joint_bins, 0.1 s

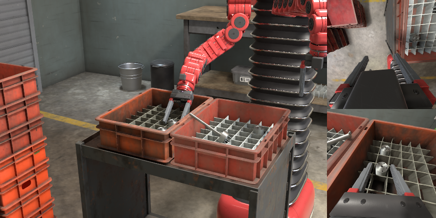R joints -26 4 27 20 -139 14 14, 749 -181 871, 83 10 -55, 13 -99 0, 54. L joints -37 33 33 2 -10 -35 -32, 646 301 1017, 0 0 -100, 0 -100 0, 80. Torso joints 718. Camera 2069 532 1493, -81 -46 -36, -49 87 -2

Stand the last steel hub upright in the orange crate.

130 128 129 129 129 130 130 172 128 128 128 128 128 128 128 255 128
